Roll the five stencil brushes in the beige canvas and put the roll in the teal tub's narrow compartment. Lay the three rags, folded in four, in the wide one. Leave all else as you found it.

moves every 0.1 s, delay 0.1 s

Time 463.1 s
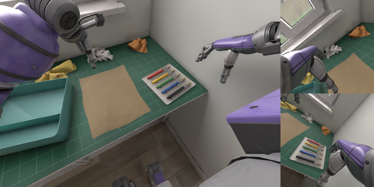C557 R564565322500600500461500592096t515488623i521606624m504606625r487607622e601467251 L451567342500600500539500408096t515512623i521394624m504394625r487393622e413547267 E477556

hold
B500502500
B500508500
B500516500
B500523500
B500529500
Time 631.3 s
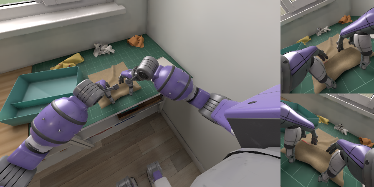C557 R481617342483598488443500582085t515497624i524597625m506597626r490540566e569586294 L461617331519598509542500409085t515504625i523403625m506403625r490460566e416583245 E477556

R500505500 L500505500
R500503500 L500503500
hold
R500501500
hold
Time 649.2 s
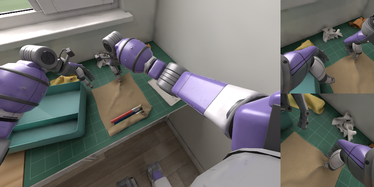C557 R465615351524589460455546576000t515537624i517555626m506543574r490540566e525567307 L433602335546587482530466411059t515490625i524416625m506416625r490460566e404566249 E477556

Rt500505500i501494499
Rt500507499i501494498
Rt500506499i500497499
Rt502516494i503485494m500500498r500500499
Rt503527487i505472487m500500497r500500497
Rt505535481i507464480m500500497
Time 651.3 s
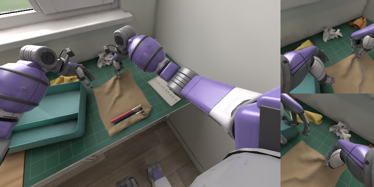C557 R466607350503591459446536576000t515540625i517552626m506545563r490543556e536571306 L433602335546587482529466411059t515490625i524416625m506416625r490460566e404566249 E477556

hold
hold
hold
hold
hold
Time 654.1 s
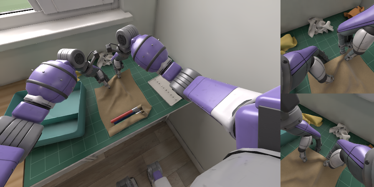C557 R466606349500591459444534576000t515540625i517552626m506545563r490543556e537571306 L451614340549582471528453416050t515486624i523421625m506421625r490460566e418567260 E477556

L504500493
L503500493
L503500494
L500500495499500501500
L497500496499501503500
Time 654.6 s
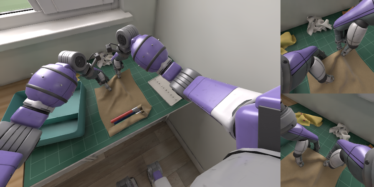C557 R466606349500591459444534576000t515540625i517552626m506545563r490543556e537571306 L454614337549582471528453416050t515486624i523421625m506421625r490460566e416569257 E477556

L494500497499501504500
L493500497499501504500
L493500497498501504500
L493500497498501503500
L493500497499501503500
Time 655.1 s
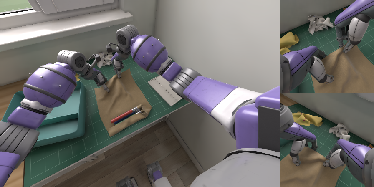C557 R466606349500591459444534576000t515540625i517552626m506545563r490543556e537571306 L451614335544584468530453417050t515486624i523421625m506421625r490460566e415568257 E477556

L492500497499501503500
L492500497499501504500
L493500497498500504500
L493500497499500503500
L493500497499501503500
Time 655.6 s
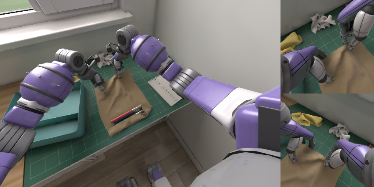C557 R466606349500591459444534576000t515540625i517552626m506545563r490543556e537571306 L447614333538586466532453417050t515486624i523421625m506421625r490460566e414567257 E477556

L493501497499501503500
L493500498499501503500
L492500498499501503500
L492500498499500503500
L494500498499500502500
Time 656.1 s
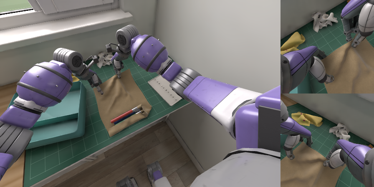C557 R466606349500591459444534576000t515540625i517552626m506545563r490543556e537571306 L443614332533587464533453418050t515486624i523421625m506421625r490460566e412566257 E477556

L496500498499500502500
hold
hold
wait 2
L500500501t500497500i500503500m500503500
L499501502t500495500i500505500m500505500
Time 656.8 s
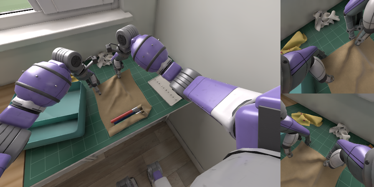C557 R466606349500591459444534576000t515540625i517552626m506545563r490543556e537571306 L441614331530588463534453418050t515486624i523421625m506421625r490460566e412566257 E477556

L499501503t500495500m500505500
L499501503t500496500i500505500m500505500
Lt500496500i500505500m500505500
L499500502t500496500i500505500m500505500
L499501503t500496500i500505500m500505500
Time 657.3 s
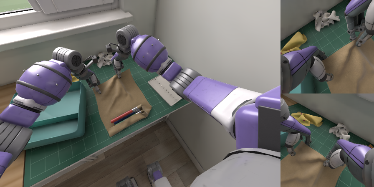C557 R466606349500591459444534576000t515540625i517552626m506545563r490543556e537571306 L440615332531588463534453418037t515480624i523428625m506428625r490460566e413566257 E477556

L499501503t500496500i500505500m500505500
L499500503t499496500i500505500m500505500
L499500503t499496500i500505500m500505500
Lt500496500i500505500m500505500
L499501502t500495500i500505500m500505500
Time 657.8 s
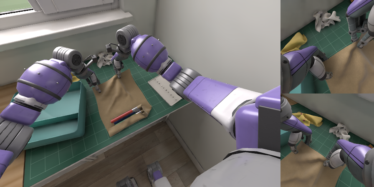C557 R466606349500591459444534576000t515540625i517552626m506545563r490543556e537571306 L440615333531588463534453418023t515474624i523436625m506436625r490460566e413565258 E477556

L499501503t500495500i500505500m500505500
L499501503t500495500i500505500m500505500
L499500502t500495500i500505500m500505500
L499500502t500495500i500506500m500505500
L499501502t500495500i500506500m500505500
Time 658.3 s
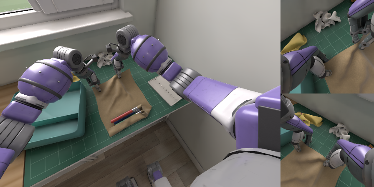C557 R466606349500591459444534576000t515540625i517552626m506545563r490543556e537571306 L439615335531588463534453418008t515467624i524444626m506444625r490460566e414565259 E477556

L499501502t500495500i500506500m500505500
Lt500495500i500506499m500505500
L499500501t500495500m500506500
Lt500493500
Lt500492499
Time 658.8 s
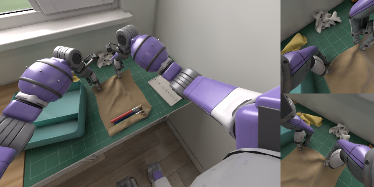C557 R466606349500591459444534576000t515540625i517552626m506545563r490543556e537571306 L439615335531588463534453418000t515462625i524450626m506450626r490460566e414564260 E477556

Lt502484494i497507497m499508495r500500499
Lt503472487i495514494m498514491r500500497
Lt505462480i493518491m497519487
Lt505463481m497518489r500500497
Lr500500497
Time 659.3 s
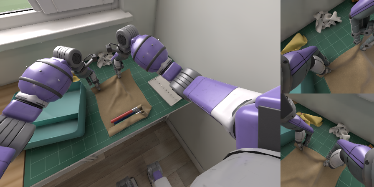C557 R466606349500591459444534576000t515540625i517552626m506545563r490543556e537571306 L439615336531588463534453418000t514459625i525453625m507452626r490460564e414564260 E477556

hold
Lr500500497
Lr500499497
R500502501500500499500 Le497497500
R500504501499499498500 L500500499r500499498
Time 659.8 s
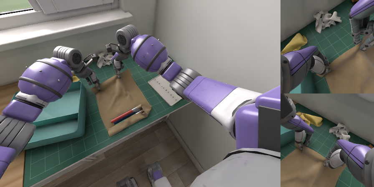C557 R466606349500591459444534576000t515540625i517552626m506545563r490543556e537571306 L439615336531588463534453418000t515458625i525454624m507451626r490459559e414564260 E477556

R500506502499499496500 L498499499501500500500r500499498
R501508503499500495500 L498499499
R501510503499500495500 L498499499501500501500r500499499
R502510503499499495500 L498499498502501501500r500499499
R501510503499499495500
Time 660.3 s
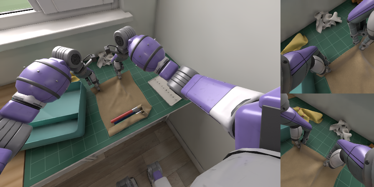C557 R466609350506590458446539575000t515540625i517553626m506545563r490543556e534570307 L438615335530588464534454418000t515458625i525453624m507451626r490458556e413564259 E477556

R501510503499499495500 L497500498501500501500
R502510503499500495500 L496500498501499501500
R502509504499500495500 L496500497
R502508504500500495500 L496500497501500500500
R503506504500500496500
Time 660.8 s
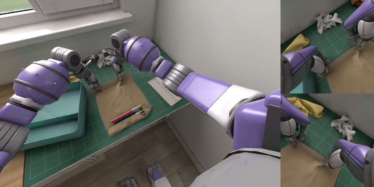C557 R466614351514588456449545573000t515540625i517553626m506545563r490543556e529568308 L438615335529589466535457417000t515458625i525453625m507451626r490457556e411564258 E477556

hold
L496501499500500501500
R504501502 Lt504466482
hold
hold
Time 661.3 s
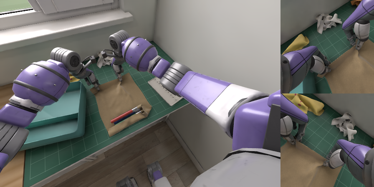C557 R466615352517588455450547573000t515540625i517553626m506545563r490543556e528567308 L438615334529590467534458416000t515458625i525452625m507451626r490457556e411565257 E477556

R505500501t504533483i506467482
R507500499t502520491i503481491m500500503r500499503
R508500498t500498498i499505499m500498507r500498507
R508500497t499485499i497516499m500500508r500499507
R507500497t499482500i497518499m500500506r500499506
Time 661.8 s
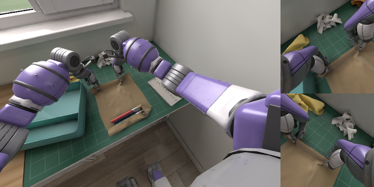C557 R468615351518588456450547573000t516540624i517555625m506543568r490541561e529568308 L437615334529590467535458416000t515458625i525453625m507451626r490457556e411565257 E477556

R504499496t499485501i498514500m500500502r500499504
Rt500495500i500505500m500500502
R501500499m500500502
Rt500501500
Ri500499500
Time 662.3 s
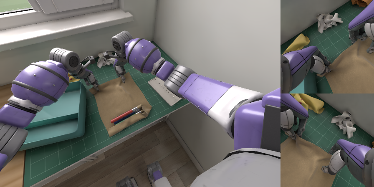C557 R470615350518588456450547573018t515524624i515570625m507544573r490540566e532569307 L437615334529590467535458416000t515458625i525453625m507451626r490457556e411565257 E477556

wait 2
R501500501
R502500502500499500500
R504500503
R505500504
R506500505
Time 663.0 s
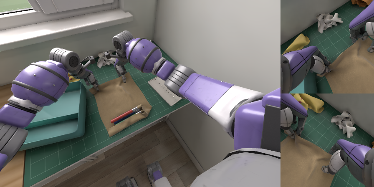C557 R471615350518588456450547573017t515524624i515570625m507544574r490540566e532569307 L437615334529590467535458416000t515458625i525453625m507451626r490457556e411565257 E477556

R506500505500499500500
R506500504
R506500505
R505500505
R505500505500499500500
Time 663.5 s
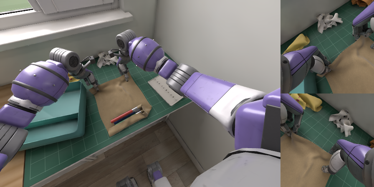C557 R474615353518588456449547572017t515524624i515570625m507544574r490540566e534568308 L437615334529590467535458416000t515458625i525453625m507451626r490457556e411565257 E477556

R506500505
R506500505
R506500505500499500500
R506500504
R505500503
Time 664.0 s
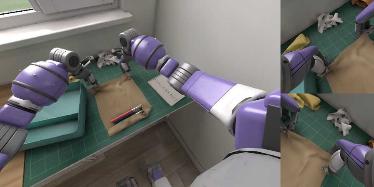C557 R477615355519588456448547571017t515524624i515570625m507544574r490540566e535568309 L437615334529590467535458416000t515458625i525453625m507451626r490457556e411565257 E477556

R503500502
hold
R500500501
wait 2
R499500500t500502500
R498500501t500504500i500497500
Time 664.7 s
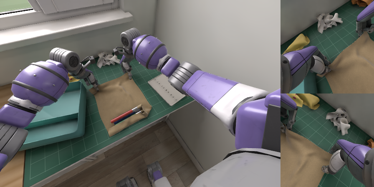C557 R478615356519588456448547571017t515524624i515570625m507544574r490540566e535567309 L437615334529590467535458416000t515458625i525453625m507451626r490457556e411565257 E477556

R498500502t500504500
Rt500504500i500497500
R499501502t500504500i500497500
R498501502t500504500i500497500
R498500502t500503500i500497500
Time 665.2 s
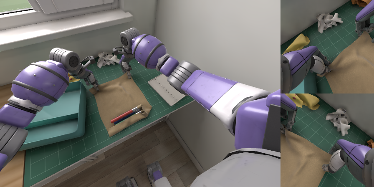C557 R477615357519588456448547571010t515530624i516566625m507544574r490540566e534567309 L437615334529590467535458416000t515458625i525453625m507451626r490457556e411565257 E477556

R498500502t500503500i500497500
Rt500503500i500497500
R498500501t500504500i500497500
R499500501i500496500
R499500501t499504500
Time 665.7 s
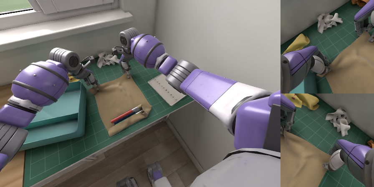C557 R477616358519588456448547571003t515535624i516562625m507544574r490540566e533566310 L437615334529590467535458416000t515458625i525453625m507451626r490457556e411565257 E477556

Rt499504500i500496500
Rt500504500i501496500
Rt500504500i500496500
Rt500504500i500496500
Rt500505500i500496500
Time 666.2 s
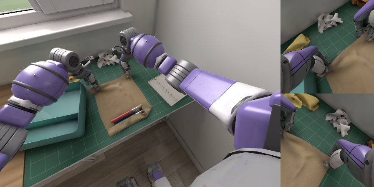C557 R476616358519588456448547571000t515540624i516556625m507544574r490540566e533566310 L437615334529590467535458416000t515458625i525453625m507451626r490457556e411565257 E477556

Rt500506500i501495500
Ri501494499
Rt500506499i501492498
Rt501508498i501494498
Rt502521493i503481493m500500499r500501499
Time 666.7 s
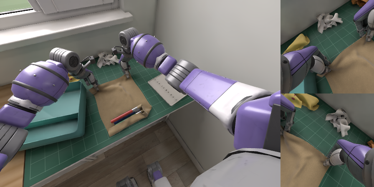C557 R476616358519588456448547571000t515541626i516555627m507544574r490540566e533566310 L437615334529590467535458416000t515458625i525453625m507451626r490457556e411565257 E477556

R500500500501500501500t504533486i506470486m500500497r500500497
R499499500503500502500t505540480i508463479 L500500501502500501500
R499498501504500503500m500500497r500500497 L500499502503500501500
R499498501505500503500m500500497r500500497 L501499503504500501500
R499499501505500504500m500500497r500500497 L501499503504500502500
R498499501505500504500t507538481i507465480m500500497r500500497 L500500503504500502500
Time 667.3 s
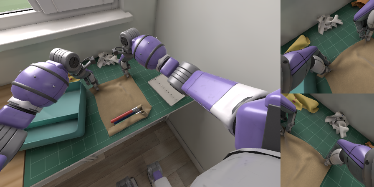C557 R476615359516591461446541573000t512544625i516554626m506544570r490540562e535568309 L437615335528591470535461415000t515458625i525453625m507451626r490457556e410565256 E477556

R498499502505500504500m500500497r500501497 L500500504504500502500
R498499503505500503500m500500497 L499500504504500502500
R498499504504500503500m500500497r500501498 L498500505504500501500
R497499505503500503500m500500497r500501498 L497500505504500501500
R496500506503500503500m500500497 L496500505504500502500
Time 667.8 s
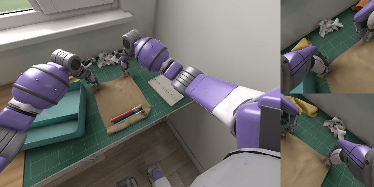C557 R474615360510594469444531576000t512544625i517553626m506545566r490541557e539570307 L436615337525594477536469412000t515458625i525453625m507452626r490457556e410566255 E477556

R496500506504500502500m500500497r500501499 L497500505504500502500
R497500505504500502500r499501499 L497500505504500502500
R497500505504500503500 L497500505504500502500
R497500506504500503500 L497500505504500502500
R497500506504500503500 L497500506505500501500
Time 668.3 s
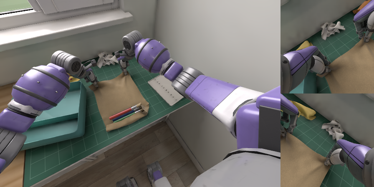C557 R473615363506597475442524578000t512544625i517553626m506545564r489543555e539571307 L435615340522596483537476410000t515458625i525453625m507452626r490457556e409566254 E477556

R497500505503500503500 L496500505504500501500
R497500505503500503500 L496500505504500502500
R497500505504500502500 L496500505504500502500
R497500505504500502500 L497500505504500502500
R497500505504500503500 L497500505505500502500
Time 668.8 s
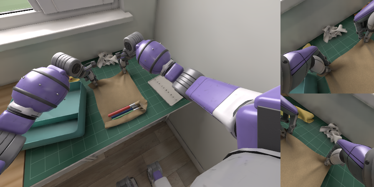C557 R471615366501598481441516579000t512544625i517553626m506545564r489543555e540572306 L433615343519598490537484409000t515458625i525453624m507452626r490457556e409567253 E477556

R497500506504500503500 L497500505505500502500
R497500506503500503500 L497500505504500501500
R497500505503501503500 L497500505504500501500
R497500505504501503500 L497500506504500502500
R497500505504500502500 L497500505504500502500
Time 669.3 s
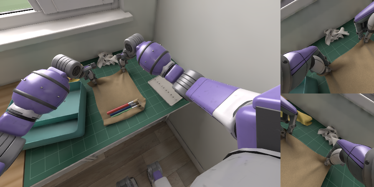C557 R469615369496599487441508580000t512544625i517553626m506545564r489543555e540573305 L431615346516599498538492408000t515458625i525453624m507452626r490457556e409568252 E477556

R497500506504500502500 L497500505504500502500
R496500506503500503500 L497500505504500502500
R496500505503500503500 L497500506504500502500
R497500505504500503500 L497500505504500501500
R498501504 L497500504504500501500
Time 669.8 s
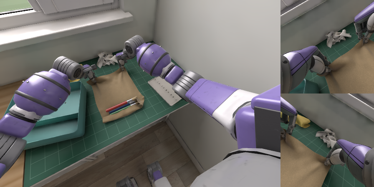C557 R467615372492599493441500580000t512544625i517553626m506545564r489543555e540573305 L430615349513599505538500407000t515458625i525454624m507452626r490457556e409569252 E477556

R499500503502500501500 L498500503
R499500502501500501500
R500500501
hold
hold
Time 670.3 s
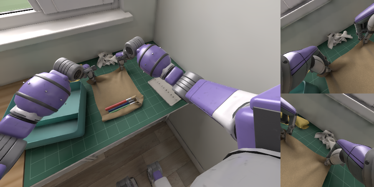C557 R466615374489599497441496580000t512544625i517553626m506545564r489543555e540574304 L429615350512599508538503407000t515458625i525454624m507452626r490457556e409569251 E477556

hold
L500499500
R501496498501500500500 L501495498501500501500
R503490495501500501500 L502490495502499501500
R505483491502500501500 L504484492502499501500
R506478488502500502500e517500499 L505479490502500501500e489496493
R506476487502500502500 L506476488503501501500e488495493
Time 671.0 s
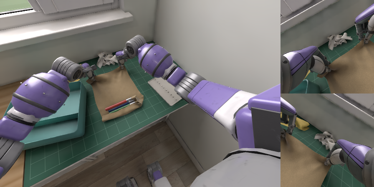C557 R468611372489599498441494580000t512544625i517553626m506545564r489543555e543575304 L430611349511599510539505408000t515458625i525454624m507452626r490457556e408569250 E477556

R506477486502500502500 L507476487503500501500e490496492
R507477485503500502500 L508477486504500501500
R509477484504500503500 L508478485504500502500
R509479483504500503500 L508480484505500502500
R509478483504500503500 L508478484505500502500
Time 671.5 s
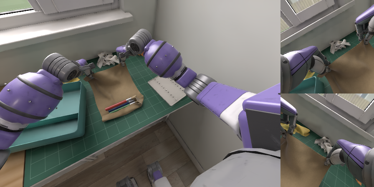C557 R471599364485599504441488580000t512544625i517553626m506545563r489543555e552576302 L433599342508598517538512408000t515458625i525454624m507452626r490457556e403568245 E477556

R508480483504500503500 L509480483505500502500
R509481482504500504500 L509480482505500502500
R510483481505500504500 L510483481505500502500
R512485479505499504500 L511484480506500502500
R512486477505499504500 L512486479506500503500e495501491
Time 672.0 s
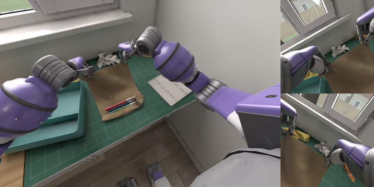C557 R476588356478597512443477579000t512544625i517553626m506545563r489543555e561577298 L438588333505596526537523410000t515458625i525454624m507452626r490457556e400568241 E477556

R512487477505500504500 L512487478506500503500e495501491
R512488478505500504500 L512488478506500503500e497502492
R512488478505500504500 L511489478506500502500
R510490482505500503500 L509490483505500502500
R506494487503500502500 L506494488503500502500i493514493
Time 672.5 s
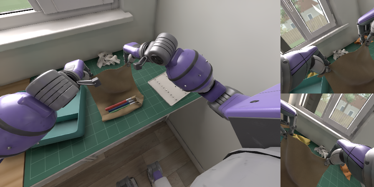C557 R482581344471593521444466576000t512544625i517553626m506545563r489543555e572579291 L444581322500593537536535414000t515458625i525454624m507452626r490457556e398570236 E477556

R503497494 L504497494
hold
L500500500
R500500500
hold
hold
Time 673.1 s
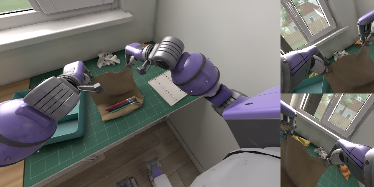C557 R483579341470592524445463575000t512544625i517553626m506545563r489543555e575579289 L445579319498592540536538414000t515458625i525454624m507452626r490457556e398570235 E477556

hold
B498500500
B488499500
B473496500
B458494500
B449493500
